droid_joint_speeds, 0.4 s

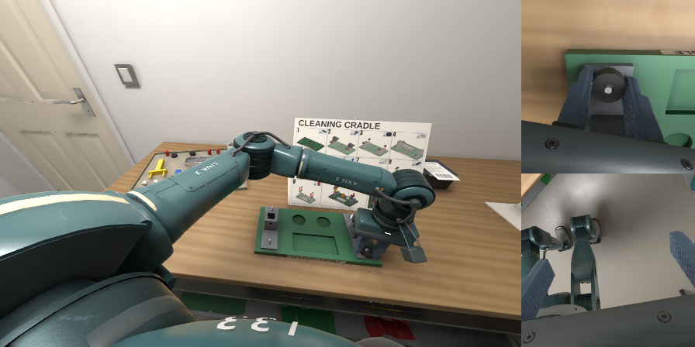R joints -4 124 31 113 131 -97 36, 329 -319 321, 0 0 -100, 0 -100 0, 110. L joints 85 5 -93 81 -93 85 91, 451 -48 40, -1 0 -100, -26 97 0, 29. Torso joints 325. Base. Head 34 37. Camera 102 48 467, 66 44 -60, 55 -83 0

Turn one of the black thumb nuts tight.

[0.00, 0.00, 0.00, 0.00, 0.00, 0.00, 0.00, 0.00, 0.02, -0.01, -0.03, -0.01, 0.03, -0.02, -2.17, 0.83, 0.000, 0.000, 0.000, 0.000, 0.00, 0.00]
